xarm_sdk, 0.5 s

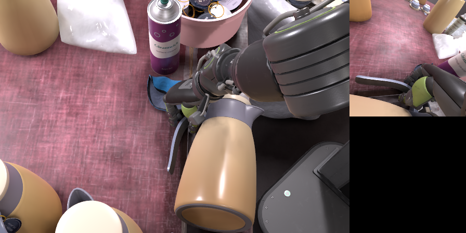R 309 -392 25, 13 33 -93, 16 -94 -31, 28, tips 16 27 114, 25 70 114, 6 73 114, -12 47 63, -26 44 58. Camera 576 -144 845, -29 -30 -91, -74 67 2
arm.set_servo_cartesian([308.8, -391.6, 25.5, -161.4, -9.9, 6.2])
arm.set_gripper_position(288)
arm.move_thumb(16.4, 27.2, 113.6)
arm.move_index(25.3, 70.2, 113.7)
arm.move_middle(6.5, 73.1, 114.1)
arm.move_ring(-12.1, 46.5, 63.3)
arm.move_little(-26.0, 43.8, 58.2)

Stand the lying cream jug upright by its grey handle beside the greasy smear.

arm.set_servo_cartesian([309.2, -390.0, 20.1, -161.4, -9.8, 6.2])
arm.set_gripper_position(192)
arm.move_thumb(16.4, 34.2, 113.6)
arm.move_index(25.3, 64.2, 112.7)
arm.move_middle(6.5, 69.8, 114.4)
arm.move_ring(-12.1, 46.6, 63.3)
arm.move_little(-26.0, 43.7, 58.3)
